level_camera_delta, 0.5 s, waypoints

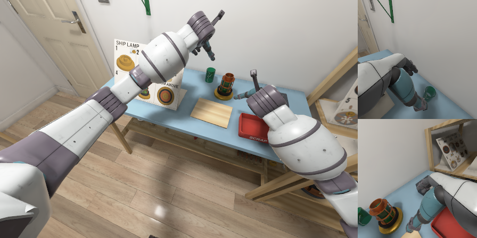R 345 442 504, -16 71 69, 97 -1 24, 111, tips 21 -8 153, 33 124 155, 9 124 155. L 137 352 734, 52 80 31, 59 -6 -81, 97, tips 21 1 153, 29 -116 155, 6 -117 155. Base. Camera 570, 0 78 62, 100 0 0

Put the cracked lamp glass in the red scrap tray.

R576443372508470505501t500500500i500499500m500500500 L523604520522482485500t500499500i500500500m500500500 B500500500
